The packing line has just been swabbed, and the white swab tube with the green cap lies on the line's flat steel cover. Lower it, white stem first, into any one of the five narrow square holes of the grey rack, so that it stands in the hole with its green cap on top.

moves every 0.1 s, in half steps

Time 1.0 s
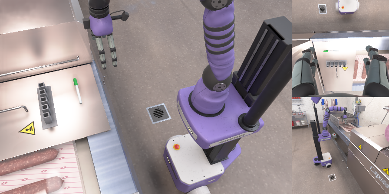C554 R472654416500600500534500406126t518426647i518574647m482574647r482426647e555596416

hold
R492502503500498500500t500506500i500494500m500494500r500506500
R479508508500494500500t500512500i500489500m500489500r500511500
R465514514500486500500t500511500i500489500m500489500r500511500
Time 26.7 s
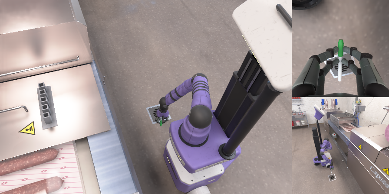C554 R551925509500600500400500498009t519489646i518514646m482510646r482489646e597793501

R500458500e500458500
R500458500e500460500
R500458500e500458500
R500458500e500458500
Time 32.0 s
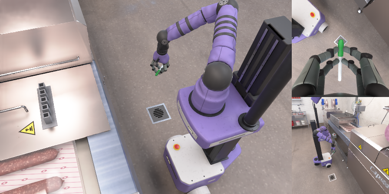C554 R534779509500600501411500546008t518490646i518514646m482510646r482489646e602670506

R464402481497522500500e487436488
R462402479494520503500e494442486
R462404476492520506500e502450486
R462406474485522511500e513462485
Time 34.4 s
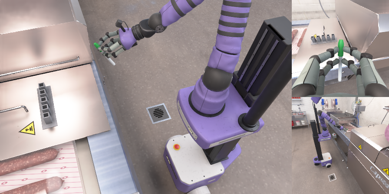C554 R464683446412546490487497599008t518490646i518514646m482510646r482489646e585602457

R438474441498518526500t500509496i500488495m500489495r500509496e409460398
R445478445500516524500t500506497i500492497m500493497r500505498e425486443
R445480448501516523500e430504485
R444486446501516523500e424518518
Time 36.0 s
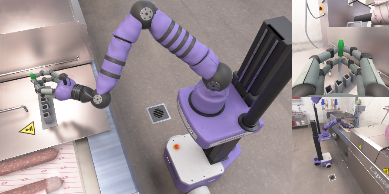C554 R409688404403500526526494596008t518490646i518514647m482510646r482489646e506635440

hold
hold
hold
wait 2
R500496500
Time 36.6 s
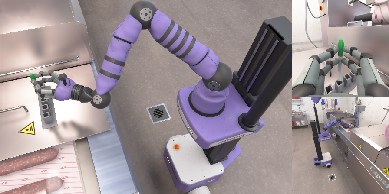C554 R409688404403500526526494596008t518490646i518514647m482510646r482489646e506635440

hold
hold
hold
R504504498503500503500
R506510497503500506500
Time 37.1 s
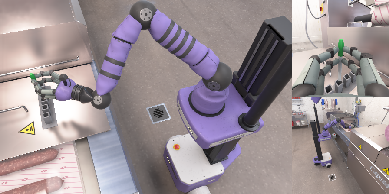C554 R409688404403498526526493596008t518490646i518514647m482510646r482489646e506635440

R504514498
R503516500
R501522501
R500530500
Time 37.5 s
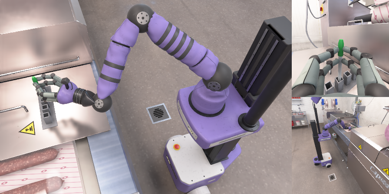C554 R409693404403497526526493596008t518490646i518514647m482510646r482489646e503638440

R500536500
R501538499e483532501
R500534500e485530502
R499528501
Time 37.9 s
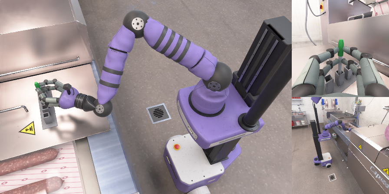C554 R409700403403497526526493596008t518490646i518514647m482510646r482489646e500644440

R500518500
R500510500t501506498i499491496m499492497
R500504500
hold
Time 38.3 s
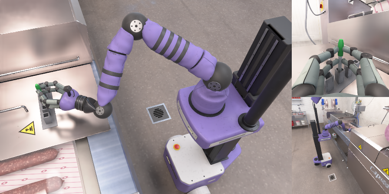C554 R409703403403497526526494596008t519489646i518513646m482509646r482488646e499647439

hold
hold
R501500501t500501500i500498500m500500499r500502500
Rt500494502i500506503m500506502r500496502
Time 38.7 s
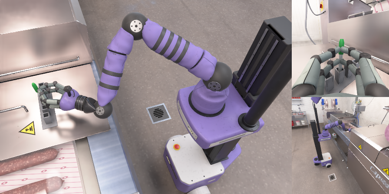C554 R409703403403497526526493596000t519493645i518508644m482506644r482491645e499647439

R500500500t499489502i500512503m500512502r500490502
Rt499485501i500516502m500516502r500485501
R501500499t500483501i500519501m500519501r500482501
R503500500t500482500i500519500m500520500r500481500
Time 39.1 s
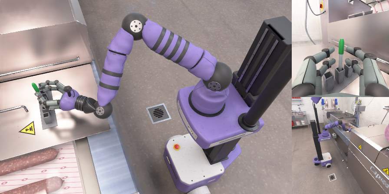C554 R410703403403497526526493596035t518475647i518526647m482523647r482476647e499647439

R507498498t500484500i500517500m500518500r500483500
R513496498i500510500r500489500
R524494495i500504500m500506500
R535492491r500498500
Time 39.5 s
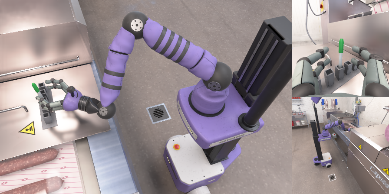C554 R414702402403497526526493596059t518463647i518538647m482537647r482462647e499645439

R546482488
R553474486
R553464486
R550458486
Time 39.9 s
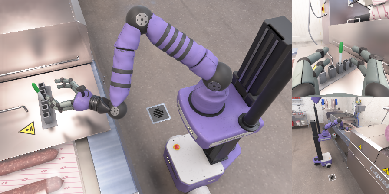C554 R425696399403497525525493596060t518462647i518538647m482538647r482462647e503639438

R542456489
R531460493e521470503
R518472495
R508484497
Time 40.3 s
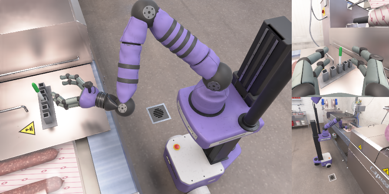C554 R431688398403497526526494596060t518462647i518538647m482538647r482462647e507632439

R503492500
R500496500
R500498500
hold
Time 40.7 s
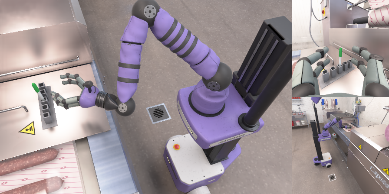C554 R431688397403497526526493596060t518462647i518538647m482538647r482462647e508631438

hold
hold
hold
hold
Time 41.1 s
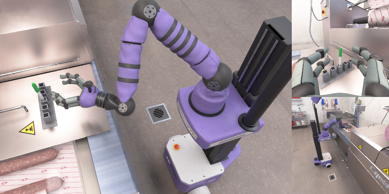C554 R431688398403497526526493596060t518462647i518538647m482538647r482462647e508631438

hold
hold
hold
hold
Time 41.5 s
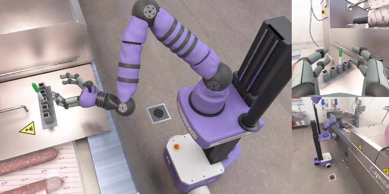C554 R431688398403497526526493596060t518462647i518538647m482538647r482462647e508631438

done
